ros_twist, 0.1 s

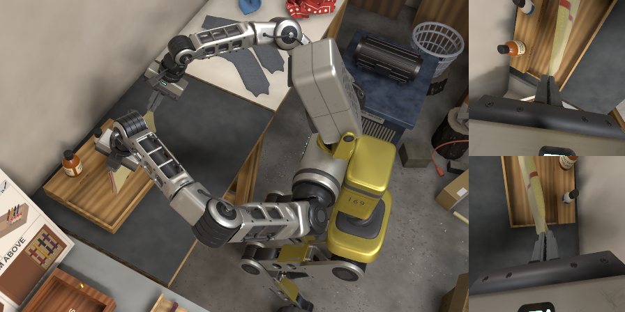R 560 63 1000, 33 30 -90, 94 1 35, 2. L 556 287 998, 35 0 -94, -94 -1 -35, 3. Base. Camera 71 848 2052, 16 -56 -82, -93 -37 6

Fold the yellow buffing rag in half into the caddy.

right_twist: {linear: {x: 0.151, y: 0.104, z: -0.009}, angular: {x: -0.01, y: -0.49, z: -0.37}}
right_gripper: {position: 0.002}
left_twist: {linear: {x: 0.220, y: 0.094, z: -0.009}, angular: {x: -0.07, y: -0.52, z: -0.34}}
left_gripper: {position: 0.005}
cmd_vel: {linear: {x: 0.000, y: 0.000}, angular: {z: 0.00}}
